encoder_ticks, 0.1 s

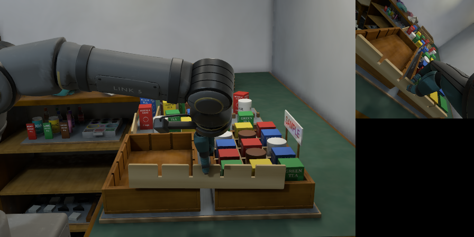R joints 28 27 28 76 29 80 -94, 504 52 117, 0 7 -100, 8 99 7, 0, tips 13 30 104, 14 46 105, 5 37 61. Torso joints 380. Base. Camera 478 -572 415, -3 95 -31, 100 2 -4
2369,2360,2363,2912,2381,2960,976,0,13,30,104,14,46,105,5,37,61,380,0,0,2048

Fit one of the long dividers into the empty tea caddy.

2366,2277,2362,2936,2407,2939,1073,0,13,31,104,14,44,105,5,37,61,380,0,0,2048
